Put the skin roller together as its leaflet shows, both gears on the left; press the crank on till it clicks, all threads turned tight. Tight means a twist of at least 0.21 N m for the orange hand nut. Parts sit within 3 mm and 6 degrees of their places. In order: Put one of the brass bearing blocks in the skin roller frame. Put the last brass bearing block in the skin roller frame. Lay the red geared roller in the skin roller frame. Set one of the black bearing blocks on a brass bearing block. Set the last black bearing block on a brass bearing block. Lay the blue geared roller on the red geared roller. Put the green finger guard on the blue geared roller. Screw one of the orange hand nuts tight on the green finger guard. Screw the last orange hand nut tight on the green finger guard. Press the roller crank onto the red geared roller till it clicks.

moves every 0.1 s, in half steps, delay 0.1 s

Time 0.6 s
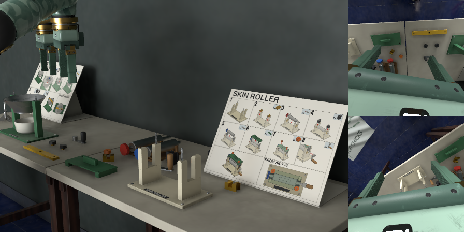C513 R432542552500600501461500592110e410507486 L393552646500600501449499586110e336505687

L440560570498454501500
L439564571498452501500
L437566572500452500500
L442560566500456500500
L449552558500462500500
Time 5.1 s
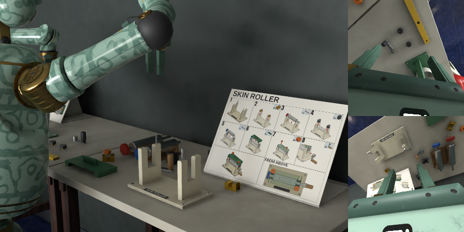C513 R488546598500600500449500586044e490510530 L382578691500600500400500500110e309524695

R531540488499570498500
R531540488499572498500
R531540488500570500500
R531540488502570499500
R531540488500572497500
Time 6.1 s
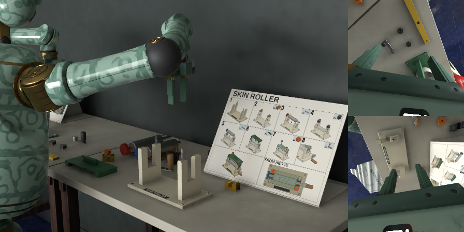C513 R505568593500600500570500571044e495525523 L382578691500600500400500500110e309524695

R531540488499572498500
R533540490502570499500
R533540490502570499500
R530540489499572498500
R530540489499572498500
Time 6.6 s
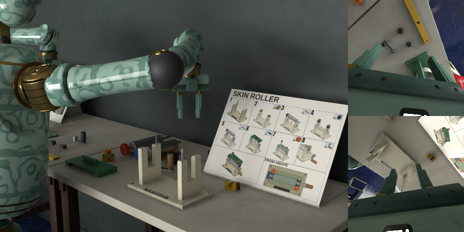C513 R514579590500600500599500513044e496532521 L382578691500600500400500500110e309524695

R530540489502570499500
R531540488502570499500
R531540488500570500500
R533540490500572500500
R531540491499572498500
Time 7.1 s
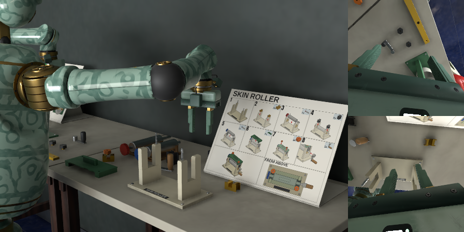C513 R522590587499600500586501449044e497539520 L382578691500600500400500500110e309524695

R531540488499572498500
R530540489500570497500
R530540489502570499500
R531540488500570500500
R531540488500570500500
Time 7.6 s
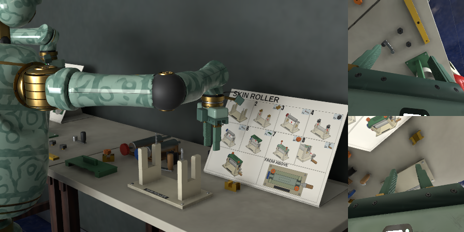C513 R531601584499600500536500407044e497545521 L382578691500600500400500500110e309524695

R531540491499572498500
R533540490499572498500
R531540488500572497500
R530540489502570499500
R527536489500564500500
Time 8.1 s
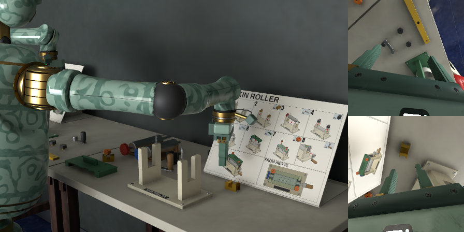C513 R540612581500600500471500404044e498551523 L382578691500600500400500500110e309524695

R524530491499554498500
R518522494499542498500
R512516496500530500500
R506508498
R502502499502504499500
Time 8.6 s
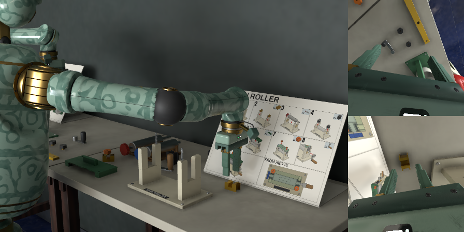C513 R545619580499600500435499424044e498556526 L382578691500600500400500500110e309524695

hold
hold
hold
hold
R500514500499502498500
R502528499499504498500
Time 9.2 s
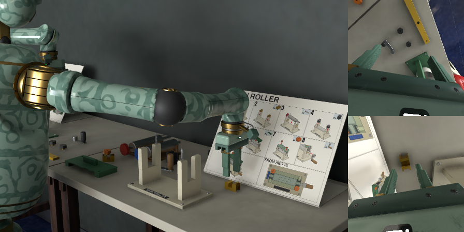C513 R545619580500600501435500424044e498556526 L382578691500600500400500500110e309524695

R502536499
R499536498500502500500
R499532498
R497526500e501502504
R500514500e501498504
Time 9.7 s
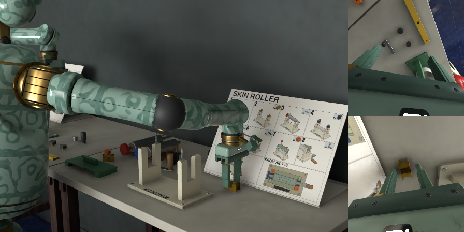C513 R545628580500600500433500426044e497560527 L382578691500600500400500500110e309524695

hold
hold
hold
R499498498500500500460
R499498498500500500460
R500498500500500500460
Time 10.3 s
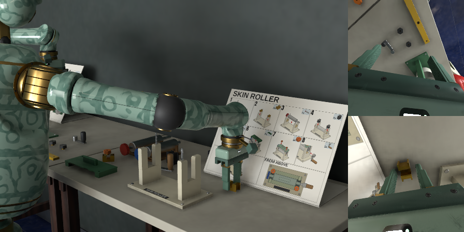C513 R545630580500600500433500425043e497560528 L382578691500600500400500500110e309524695

R500500500500500500490
R500500500500500500490
R500500500500500500490
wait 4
R497476500500498500500
R491450502500492500500
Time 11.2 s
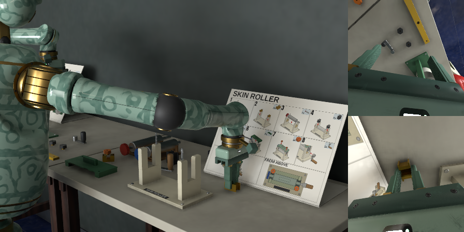C513 R545629580500600500433500426023e497560528 L382578691500600500400500500110e309524695

R469430506502472499500
R443422512500452500500
R421420516500440500500
R406422520500434503500
R399424521500432503500
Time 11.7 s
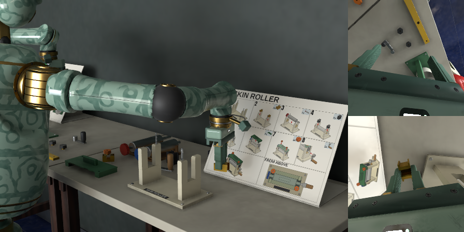C513 R535612582502600500459501409023e497552521 L382578691500600500400500500110e309524695

R398424522500432503500
R396426523500432503500
R395430522498432501500
R392434518500432500500
R390440515501432502500
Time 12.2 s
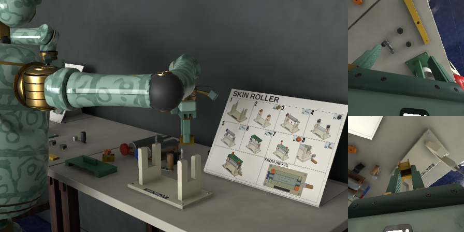C513 R508594588501600500520500402023e496544517 L382578691500600500400500500110e309524695

R396458513500438503500
R408480509500446503500
R435506505500460503500
R464522503500472503500
R484518500500484503500
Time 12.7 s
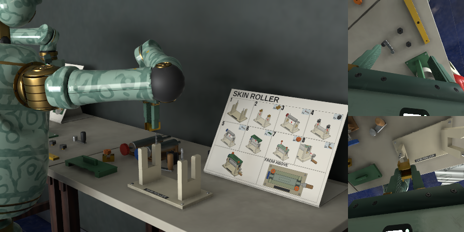C513 R484586591501600501565500424023e497540521 L382578691500600500400500500110e309524695

R494506499
hold
hold
R500518500500502497500
R501538502
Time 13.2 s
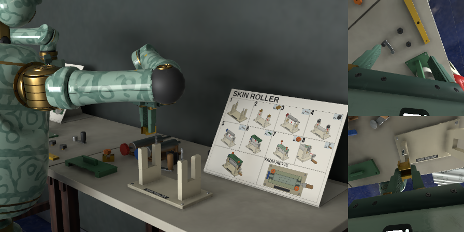C513 R482589591500600501570500429023e497541521 L382578691500600500400500500110e309524695

R500544500
R500536500502500499500
R499530498
R499530498
R499540498
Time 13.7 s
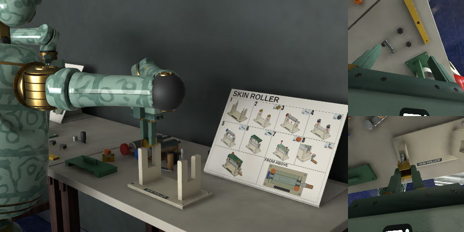C513 R482599591502600501570499429023e497546521 L382578691500600500400500500110e309524695

R499548498
R497552500
R497550500
R497540500
R499530498
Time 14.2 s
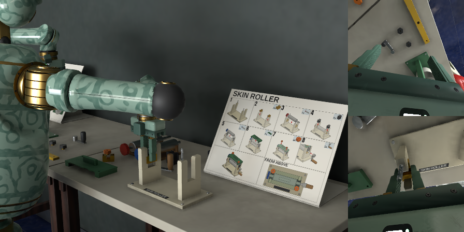C513 R482612591502600501570499429023e497551521 L382578691500600500400500500110e309524695

R499514498
hold
hold
R499502498500500500516
hold
hold
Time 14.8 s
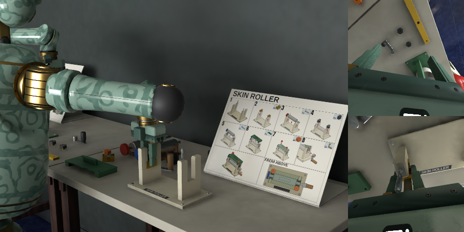C513 R482615591502600501570499429025e497553521 L382578691500600500400500500110e309524695

hold
R500486500
R500466500
R500444500e502470499
R500428500
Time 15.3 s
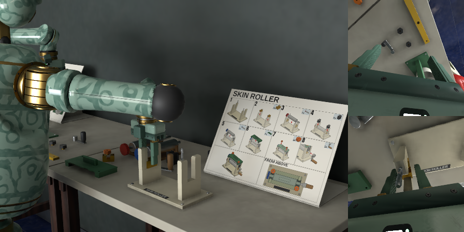C513 R482612591502600501570499429039e497552521 L382578691500600500400500500110e309524695

R500428500
R500444500
R500464500
hold
hold
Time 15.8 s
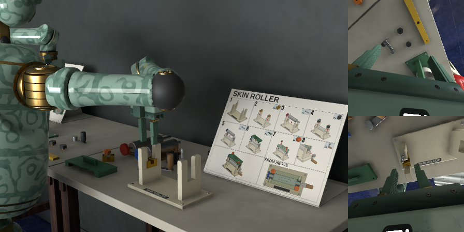C513 R482597591502600501570499429039e497545521 L382578691500600500400500500110e309524695

R500500500
hold
R496488501500500500505
R489468506
R470464521
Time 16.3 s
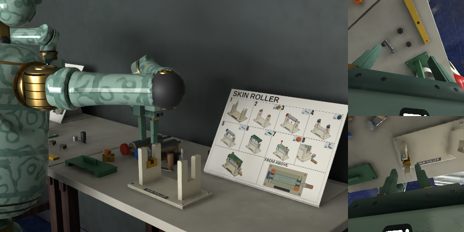C513 R482596592502600501570499429044e497544521 L382578691500600500400500500110e309524695

R445480543
R426504561495512504500
R417524573490532513500
R418536580489548519500
R421544585489556521500
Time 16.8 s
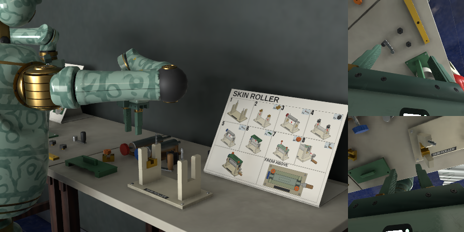C513 R467593604498600497562499421044e499545541 L382578691500600500400500500110e309524695

R428546590490560523500
R432546594493560526500
R440546598496548521500
R448550602498530514500
R459550596501514507500
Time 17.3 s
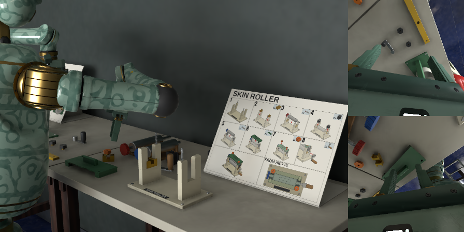C513 R449605629475597495517499401044e492561567 L382578691500600500400500500110e309524695

R471546586503506500500
R482542568
R490534546
R497524525
R501512512
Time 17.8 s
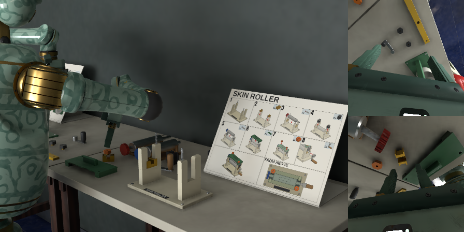C513 R442617649473596496510499401044e481567583 L382578691500600500400500500110e309524695

hold
R502500499
hold
hold
R502516499
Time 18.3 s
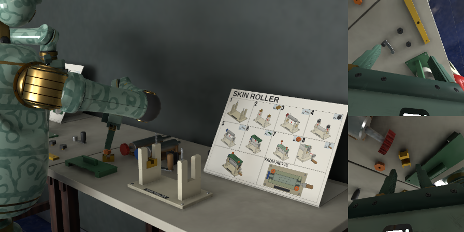C513 R442619650473596497510500401044e480568584 L382578691500600500400500500110e309524695

R502532499
R500538497
R499536498
R500534500
R500528500
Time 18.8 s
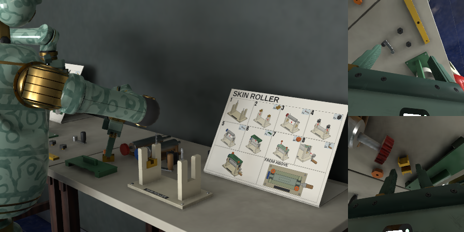C513 R442626650473596497510500401044e479572583 L382578691500600500400500500110e309524695

R500516497
hold
hold
hold
R500498500502500499460
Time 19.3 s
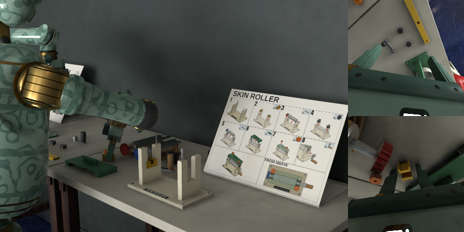C513 R442630650473596497510500401044e479574583 L382578691500600500400500500110e309524695

R500498500502500499460
R500500500500500500460
hold
hold
R499498498500500500477
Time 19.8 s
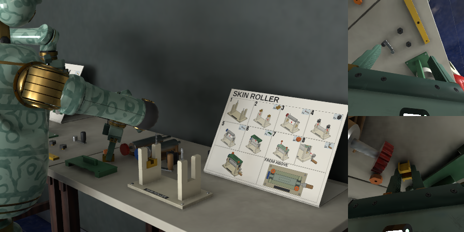C513 R442630650473596497510500401023e479574583 L382578691500600500400500500110e309524695

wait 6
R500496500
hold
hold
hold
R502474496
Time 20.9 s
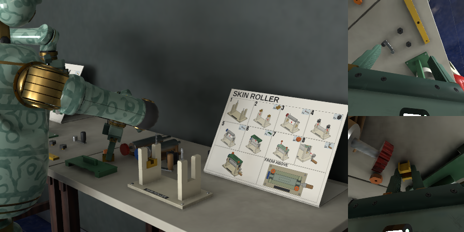C513 R442630650473596497510500401023e479574583 L382578691500600500400500500110e309524695

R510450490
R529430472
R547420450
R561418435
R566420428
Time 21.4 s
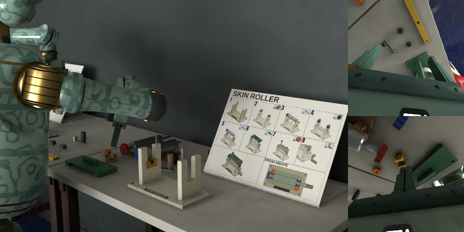C513 R449614643474596498510501400000e486566577 L382578691500600500400500500110e309524695

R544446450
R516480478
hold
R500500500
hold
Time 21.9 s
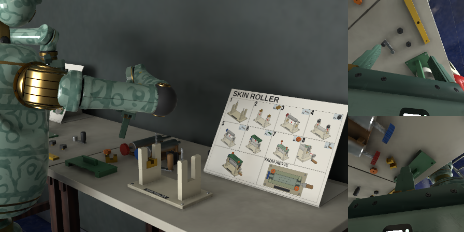C513 R457605634473596498510500400000e492560567 L382578691500600500400500500110e309524695

hold
R498500501500500500540
R490510510500498500540
R480520520500496500540
R469532532500494500511
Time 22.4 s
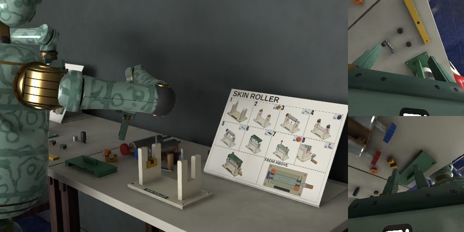C513 R456607636473596497511500401043e492560568 L382578691500600500400500500110e309524695

R462538540500494500500
R461540541500494500500
R463536537500494500500
R471528528501496502500
R480520520503496500500
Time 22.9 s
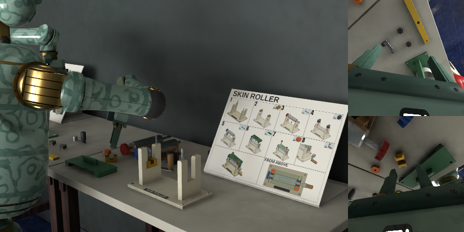C513 R446617646473596495517499401044e485565580 L382578691500600500400500500110e309524695

R490510510
R495502504
hold
hold
R502514499
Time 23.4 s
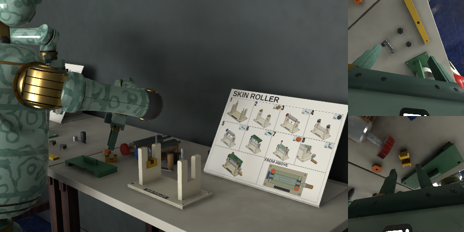C513 R444619648473596495518500402044e482566583 L382578691500600500400500500110e309524695

R502532499500500497500
R500538497
R500536497
R502532499
R499528498
